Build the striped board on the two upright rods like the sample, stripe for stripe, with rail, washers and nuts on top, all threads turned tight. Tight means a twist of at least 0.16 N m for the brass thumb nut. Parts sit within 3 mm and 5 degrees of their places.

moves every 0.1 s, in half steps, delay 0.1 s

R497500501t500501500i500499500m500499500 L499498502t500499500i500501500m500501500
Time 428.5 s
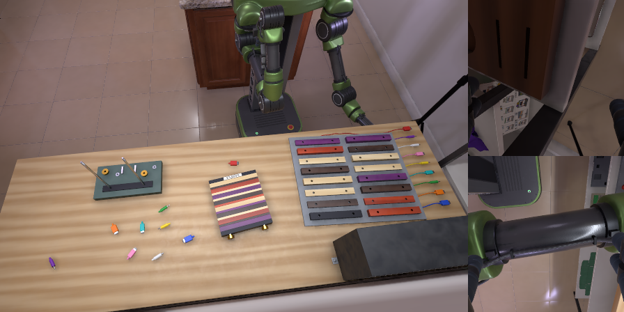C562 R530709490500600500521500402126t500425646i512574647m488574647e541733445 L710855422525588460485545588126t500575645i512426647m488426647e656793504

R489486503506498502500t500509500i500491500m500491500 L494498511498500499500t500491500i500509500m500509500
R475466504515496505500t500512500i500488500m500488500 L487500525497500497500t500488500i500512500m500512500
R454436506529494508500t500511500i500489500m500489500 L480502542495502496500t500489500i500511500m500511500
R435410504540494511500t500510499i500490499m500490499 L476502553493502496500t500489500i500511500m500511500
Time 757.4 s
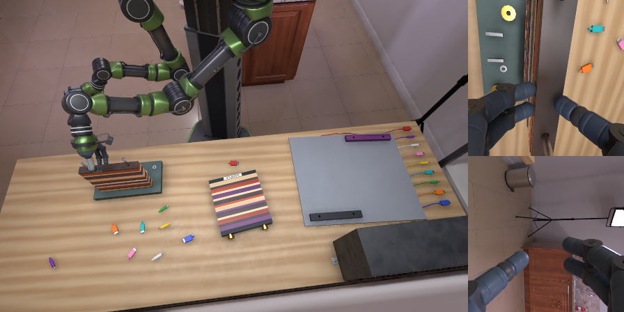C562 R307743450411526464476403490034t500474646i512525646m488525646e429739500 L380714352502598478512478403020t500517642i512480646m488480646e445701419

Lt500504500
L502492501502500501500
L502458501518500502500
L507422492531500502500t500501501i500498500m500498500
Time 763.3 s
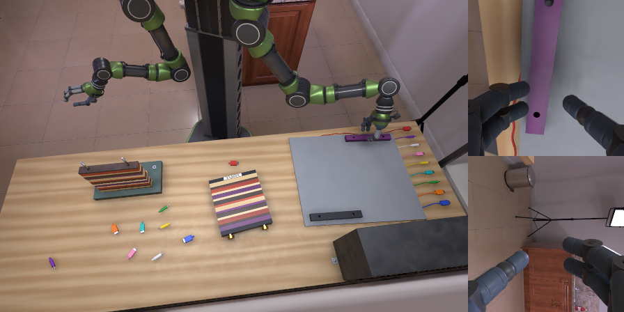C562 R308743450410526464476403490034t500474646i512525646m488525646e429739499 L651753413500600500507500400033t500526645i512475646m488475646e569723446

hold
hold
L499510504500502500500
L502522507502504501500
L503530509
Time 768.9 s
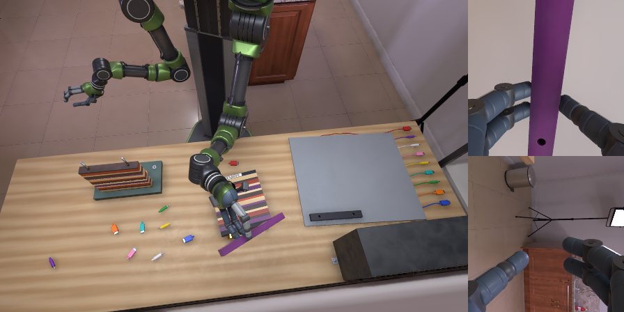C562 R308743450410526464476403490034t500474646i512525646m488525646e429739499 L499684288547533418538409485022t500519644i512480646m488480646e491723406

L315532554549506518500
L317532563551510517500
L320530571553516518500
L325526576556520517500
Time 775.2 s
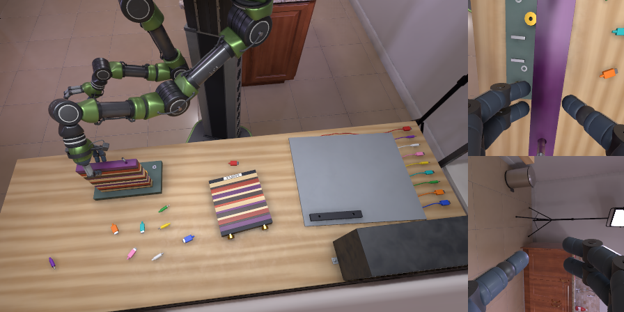C562 R308743450411526464476403490034t500474646i512525646m488525646e429739499 L380711351501600503512503401032t500525645i512476647m488476646e443690410

L539430458477490488500
L562454428467486480500
L580484405460484476500
L593508392456482473500
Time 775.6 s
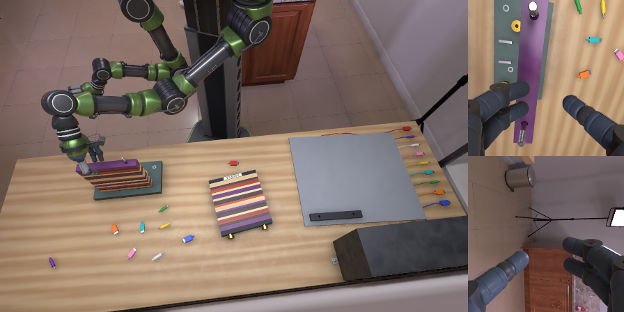C562 R307743450411526464476403490034t500474646i512525646m488525646e429739500 L385700344506599491516490402033t500526645i512475647m488475647e442687409

L599512388454482472500
L603510389454484474500
L606506392453488476500
L609502395453490478500
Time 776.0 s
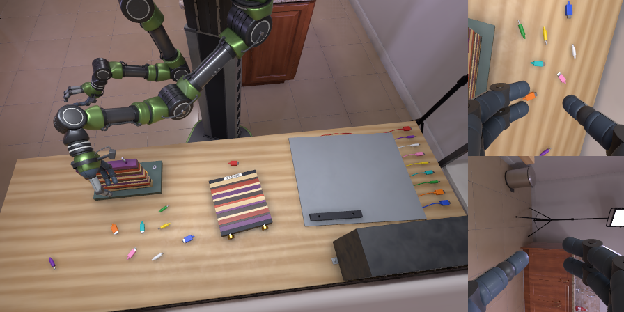C562 R308743450411526464476403490034t500474646i512525646m488525646e429739500 L402701324524592468523463410033t500526645i512475647m488475647e447692406

L611498396453492478500
L614494399454494478500
L617492402454498478500
L620490405456502479500
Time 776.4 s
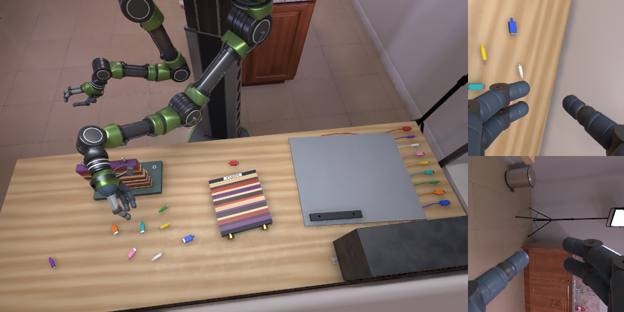C562 R308743450411526464476403490034t500474646i512525646m488525646e429739499 L421701305538576446520437425033t500526645i512475647m488475647e456700404

L623488408456506481500
L626486414458508482500
L630484419458512482500
L635484423461516483500
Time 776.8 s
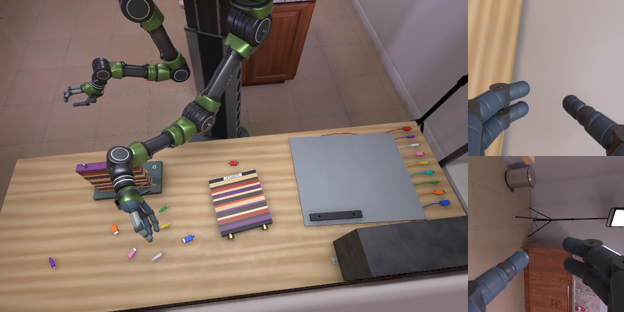C562 R308743450411526464476403490034t500474646i512525646m488525646e429739499 L444698287544552427509416446033t500526645i512475647m488475647e471711402

L639488431463522484500
L643492438467528485500
L648496448471532486500
L654500463479536489500
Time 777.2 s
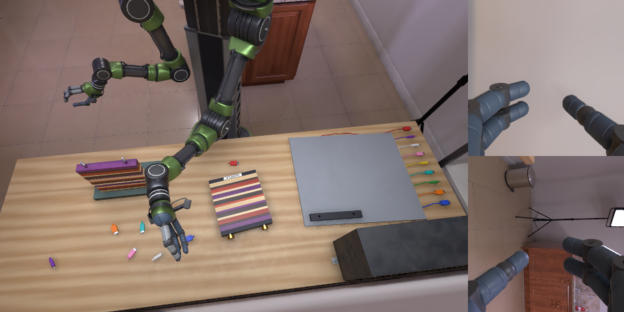C562 R308743450411526464476403490034t500474646i512525646m488525646e429739499 L465696275539533414496407463033t500526645i512475647m488475647e484719403

L656508476486540491500
L651518496496542494500
L644524510504544495500
L629530524511540497500
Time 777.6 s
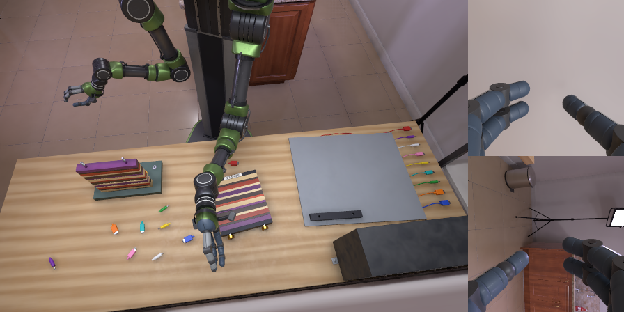C562 R308743450411526464476403490034t500474646i512525646m488525646e429739499 L491697269520522405484405474033t500526645i512475647m488475647e502727408

L614532532517532499500
L602536536521528501500
L606544544528524503500
L615554553534524505500
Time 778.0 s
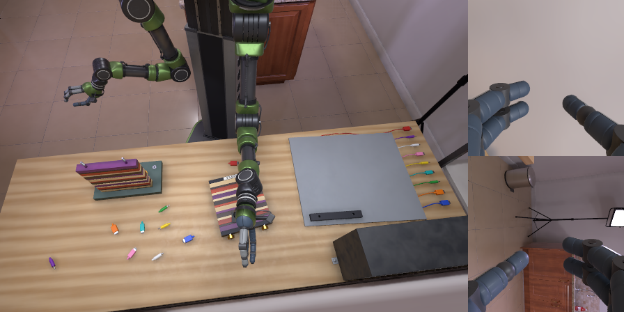C562 R308743450411526464476403490034t500474646i512525646m488525646e429739499 L512703274500530405477407470033t500526645i512475647m488475647e514731414

L623560562540520505500
L624564565544514506500
L623566567548508508500
L621566568551502506500
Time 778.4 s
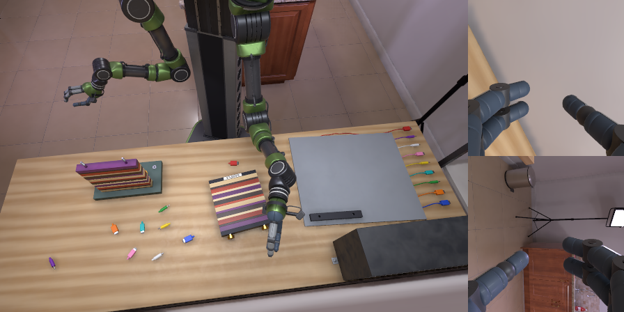C562 R308743450411526464476403490034t500474646i512525646m488525646e429739499 L532714283488550414475415454033t500526645i512475647m488475647e523732417

L621566568553498505500
L621564568553494505500
L623560567551490504500
L623558567552484503500
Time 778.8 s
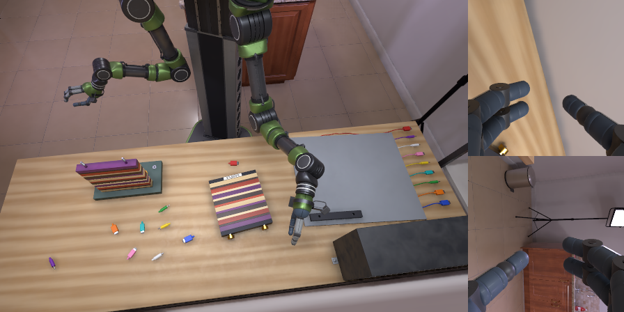C562 R308743450411526464476403490034t500474646i512525646m488525646e429739499 L553726295485573433478432430033t500526645i512475647m488475647e532731417

L625556567554480501500
L625554567554478501500
L625550567555476499500
L625548567554474495500
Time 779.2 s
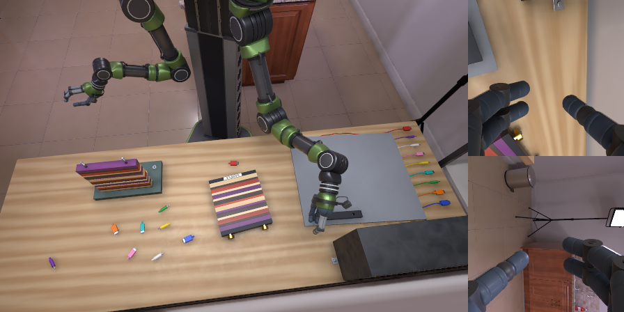C562 R308743450411526464476403490034t500474646i512525646m488525646e429739499 L575737307489590458488456411033t500526645i512475647m488475647e540727414

L620546563553474492500
L611546558550476489500
L587546544541482491500
L559544530528488491500
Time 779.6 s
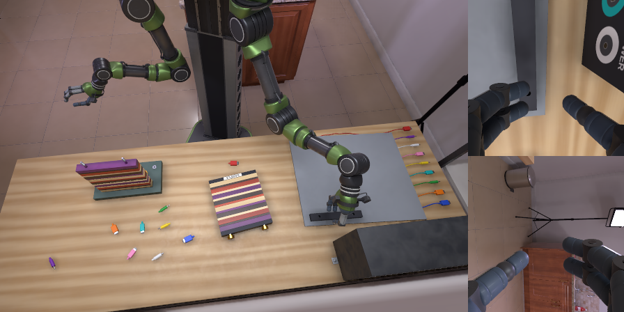C562 R308743450411526464476403490034t500474646i512525646m488525646e429739499 L596746319495599487501487401033t500526645i512475647m488475647e549720409

L530530516
L512514508506498496500
hold
hold
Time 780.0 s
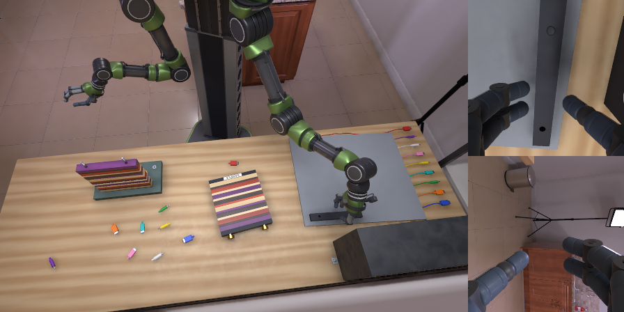C562 R308743450410526464476403490034t500474646i512525646m488525646e429739499 L604752323499600499506499400033t500526645i512475647m488475647e552717407

hold
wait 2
L495496503
L494496504
hold
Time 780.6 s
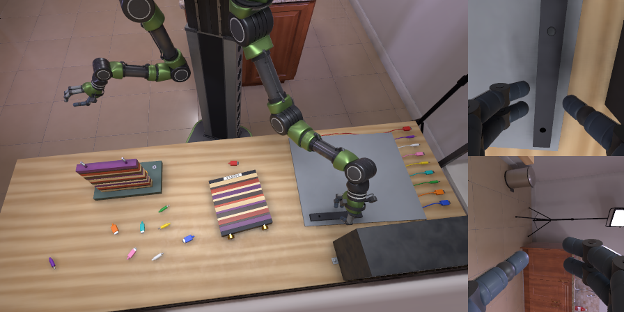C562 R308743450410526464476403490034t500474646i512525646m488525646e429739499 L604752323500600500506500400033t500526645i512475647m488475647e552718407

L497498503
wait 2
L498510499500498500500
L498522499
L499530497502498501500
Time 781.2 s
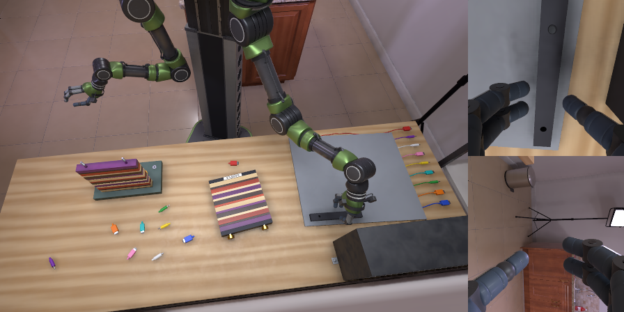C562 R308743450410526464476403490034t500474646i512525646m488525646e429739499 L603753323500600500507500400033t500526645i512475647m488475647e551718407

L501530498
L500530500500498500500
L499528502
L499528504
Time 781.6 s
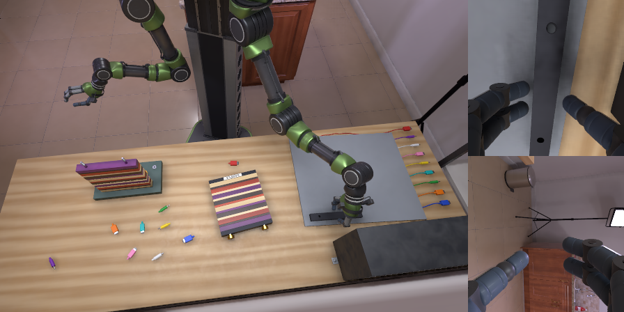C562 R308743450410526464476403490034t500474646i512525646m488525646e429739499 L603759322500600500508500400033t500526645i512475647m488475647e551718407

L499524502
L499516502
hold
hold
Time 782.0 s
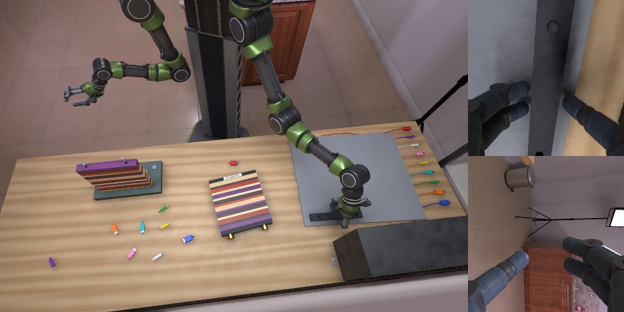C562 R308743450410526464476403490034t500474646i512525646m488525646e429739499 L603764322500600500508500400033t500526645i512475647m488475647e550719408

hold
Lt500496500i500504500m500504500
Li500505500m500505500
Lt500496500i500505500
Lt500496500i500502500m500501500
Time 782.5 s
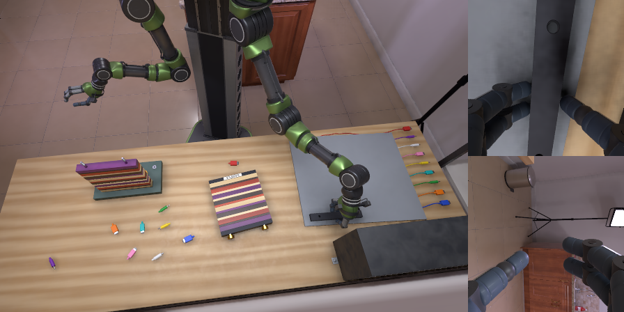C562 R308743450410526464476403490034t500474646i512525646m488525646e429739499 L603764322500600500508500400027t500522645i512478647m488478647e550719408

Lt500495499i500504499m500504499
Lt500484494i500513496m500513496
L497494501t500475488i500521492m500522492
L497472501t500476488i500521492
L496446501496500501500i500521492m500521492
L484426497472504501500t500478490
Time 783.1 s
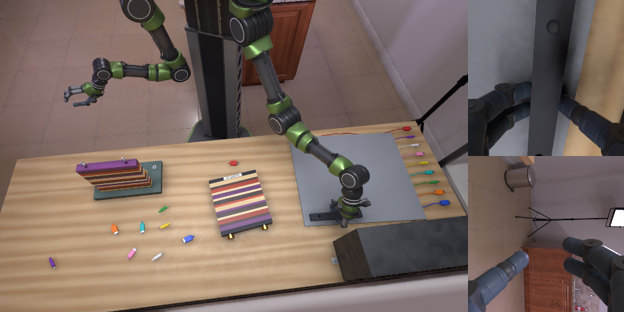C562 R308743450410526464476403490034t500474646i512525646m488525646e429739499 L603763322499600500508501400022t500519644i512480647m488480646e550719408

L465418497446508503500i500520492m500520492
L436422502425512504500t500479491
L412420504413514502500
L391414512412512498500
